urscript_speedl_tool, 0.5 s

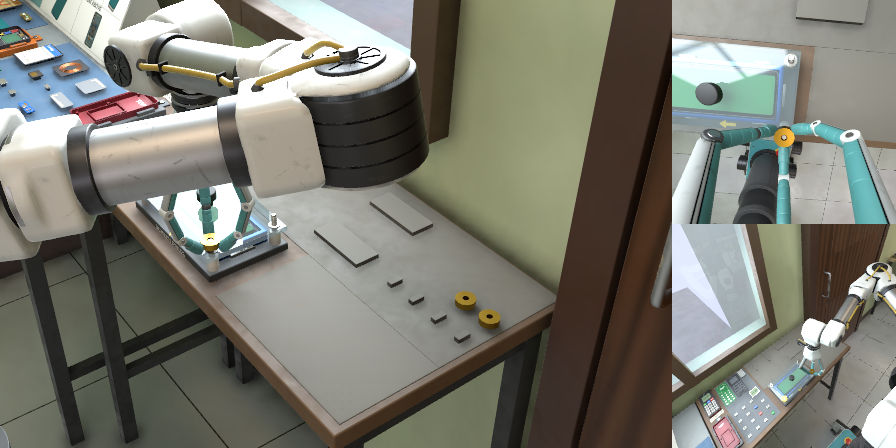R -162 723 950, 0 100 1, 20 1 -98, 22, tips 0 -17 199, 16 8 199, -15 9 199. Base. Camera 782, 0 59 81, 100 -1 0

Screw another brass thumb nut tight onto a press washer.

speedl(in_tool([-0.001, -0.002, 0.000, 0.01, 0.01, 2.21]), a=5)
rq_move(245)
set_thumb([0.000, 0.000, 0.000])
set_index([0.000, 0.000, 0.000])
set_middle([0.000, 0.000, 0.000])
set_base([0.000, 0.000, 0.000])
